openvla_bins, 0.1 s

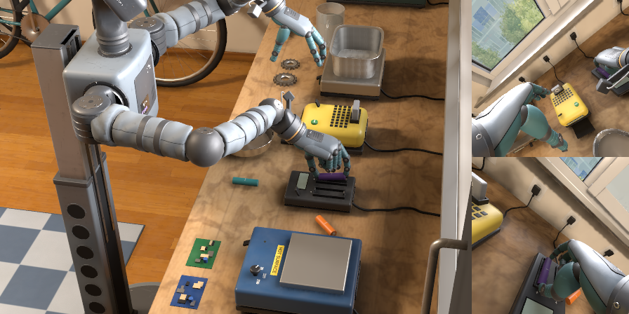R 228 36 1893, 24 80 55, 94 -5 -33, 38, tips 15 12 124, 16 84 125, 6 45 63, -10 42 56, -22 42 51. L 152 -246 1971, 4 80 60, -97 -10 20, 96, tips 15 12 123, 21 -106 124, 4 -106 125, -13 -107 122, -28 -104 102. Camera 2102, -5 -80 -60

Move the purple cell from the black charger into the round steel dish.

128 127 127 125 133 122 0 128 128 128 128 128 128 128 128 128 128 128 128 128 128 128 128 128 128 128 128 128 255 128 128 128 128 128 128 128 128 128 128 128 128 128 128 128
